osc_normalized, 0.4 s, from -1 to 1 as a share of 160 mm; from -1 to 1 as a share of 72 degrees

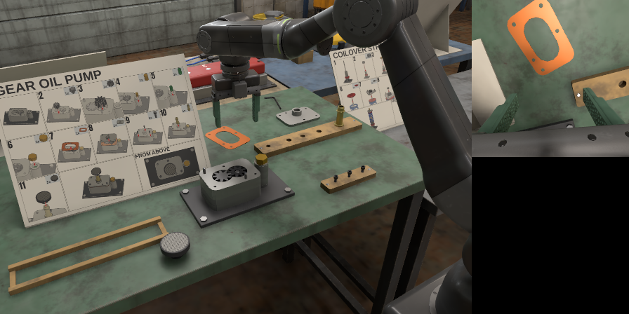R 676 152 933, -1 0 -100, -23 -97 0, 89. Camera -122 593 1401, 74 -40 -54, -49 -87 -3

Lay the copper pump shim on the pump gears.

[0.312, -0.070, -0.292, 0.001, -0.004, 0.309, -0.62]
